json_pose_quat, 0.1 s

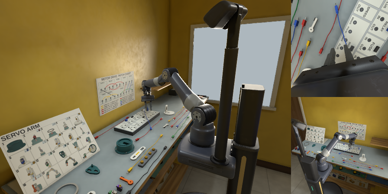R 559 -227 108, -23 26 -94, 74 67 0, 30. Base. Camera -107 957 606, 49 -83 -27, -87 -50 -3
{"arm": {"position": [0.559, -0.227, 0.108], "rotation": [0.162, -0.397, -0.901, -0.074], "gripper": 0.030}, "base": [0.000, 0.000, 0.000]}

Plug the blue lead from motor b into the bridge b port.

{"arm": {"position": [0.521, -0.176, 0.090], "rotation": [0.260, -0.435, -0.851, -0.136]}}
